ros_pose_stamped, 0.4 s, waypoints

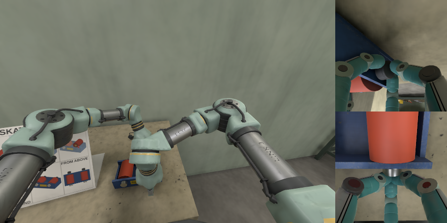R 376 24 40, 17 1 -99, -47 -88 -9, 0, tips 0 -7 146, 5 5 146, -7 4 147. L 520 29 40, -37 -32 -87, 93 -12 -35, 14, tips 0 7 146, 18 -8 146, -17 -8 146. Base. Camera 118 -10 514, 87 -10 -48, -12 -99 0
right_pose: {position: {x: 0.3758, y: 0.0245, z: 0.0400}, orientation: {x: -0.966, y: 0.243, z: -0.082, w: 0.025}}
right_gripper: {position: 0.0000}
right_thumb: {thumb_x: 0.0000, thumb_y: -0.0071, thumb_z: 0.1464}
right_index: {index_x: 0.0054, index_y: 0.0047, index_z: 0.1465}
right_middle: {middle_x: -0.0071, middle_y: 0.0039, middle_z: 0.1467}
left_pose: {position: {x: 0.5198, y: 0.0289, z: 0.0400}, orientation: {x: -0.705, y: -0.662, z: 0.256, w: 0.010}}
left_gripper: {position: 0.0144}
left_thumb: {thumb_x: 0.0000, thumb_y: 0.0068, thumb_z: 0.1458}
left_index: {index_x: 0.0179, index_y: -0.0083, index_z: 0.1456}
left_middle: {middle_x: -0.0175, middle_y: -0.0075, middle_z: 0.1457}
base: {forward: 0.0000, left: 0.0000, turn_left: 0.000}

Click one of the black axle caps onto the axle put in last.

right_pose: {position: {x: 0.3859, y: 0.0245, z: 0.0407}, orientation: {x: -0.966, y: 0.244, z: -0.083, w: 0.025}}
right_gripper: {position: 0.0028}
right_thumb: {thumb_x: 0.0000, thumb_y: 0.0071, thumb_z: 0.1388}
right_index: {index_x: -0.0111, index_y: -0.0063, index_z: 0.1353}
right_middle: {middle_x: 0.0107, middle_y: -0.0067, middle_z: 0.1348}
left_pose: {position: {x: 0.5056, y: 0.0282, z: 0.0394}, orientation: {x: -0.705, y: -0.660, z: 0.258, w: 0.013}}
left_gripper: {position: 0.0002}
left_thumb: {thumb_x: -0.0005, thumb_y: -0.0019, thumb_z: 0.1414}
left_index: {index_x: -0.0002, index_y: -0.0034, index_z: 0.1381}
left_middle: {middle_x: 0.0012, middle_y: -0.0020, middle_z: 0.1371}
base: {forward: 0.0000, left: 0.0001, turn_left: 0.000}
